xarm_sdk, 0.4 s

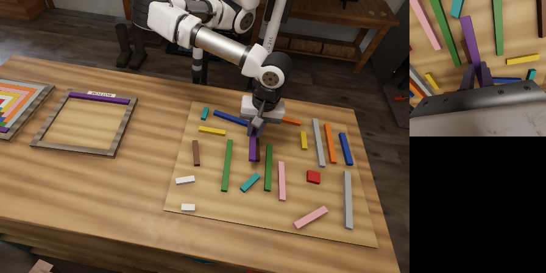R 646 113 82, 0 0 -100, 3 -100 0, 16. Base. Camera 1125 13 641, -61 -6 -79, -17 98 6
arm.set_servo_cartesian([646.2, 112.9, 82.4, -179.7, -0.3, 1.6])
arm.set_gripper_position(125)
base.move(0.0, 0.0, 0.0)

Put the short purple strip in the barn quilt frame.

arm.set_servo_cartesian([652.1, 5.7, 83.0, -179.6, -0.8, 1.9])
arm.set_gripper_position(66)
